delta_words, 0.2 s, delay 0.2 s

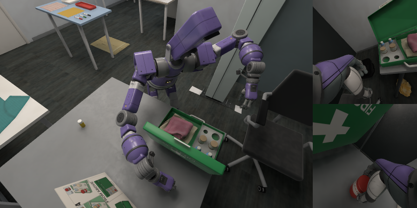R 57 853 131, 0 100 0, 93 0 -37, 46, tips 15 13 125, 23 74 126, 6 73 126, -10 41 66. L 545 699 553, 0 100 0, 8 0 100, 45, tips 15 -17 124, 24 -76 125, 7 -77 125, -10 -40 66. Base. Camera 1648, 1 79 61, 100 -1 0

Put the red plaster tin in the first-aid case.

R up 7 close 17t501521497i499490498m499490496r500500495 L open 1t500500500m500499500r500500500 B500500500
